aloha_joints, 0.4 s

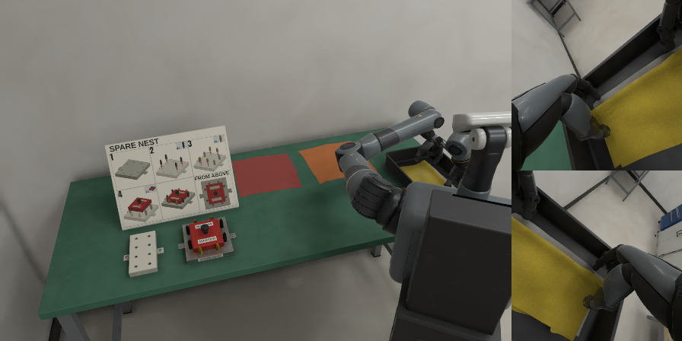R joints 116 41 -110 94 -79 75 -58, 504 -14 860, -15 21 -97, 58 -77 -25, 37, tips 17 10 124, 27 83 125, 6 44 75, -13 40 66. L joints 67 41 -50 81 76 -79 -5, 661 101 860, -15 20 -97, -59 77 25, 36, tips 17 -10 124, 27 -82 125, 6 -44 75, -13 -40 67. Torso joints 520. Base. Camera -800 132 1778, 73 36 -58, 41 -91 -6
[1.163, 0.713, -0.874, 1.409, 1.332, -1.385, -0.091, 0.38, 0.017, -0.010, 0.124, 0.027, -0.082, 0.125, 0.006, -0.044, 0.075, -0.013, -0.040, 0.067, 2.027, 0.713, -1.924, 1.640, -1.383, 1.312, -1.017, 0.38, 0.017, 0.010, 0.124, 0.027, 0.083, 0.125, 0.006, 0.044, 0.075, -0.013, 0.040, 0.066, 0.520, 0.000, 0.000, 0.000]

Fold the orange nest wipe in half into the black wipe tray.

[1.137, 0.732, -0.854, 1.441, 1.329, -1.350, -0.090, 0.38, 0.017, -0.011, 0.124, 0.027, -0.083, 0.125, 0.006, -0.043, 0.074, -0.013, -0.040, 0.067, 2.048, 0.687, -1.934, 1.642, -1.404, 1.333, -0.988, 0.39, 0.017, 0.010, 0.124, 0.027, 0.082, 0.125, 0.006, 0.044, 0.075, -0.013, 0.040, 0.066, 0.520, 0.000, 0.000, 0.000]
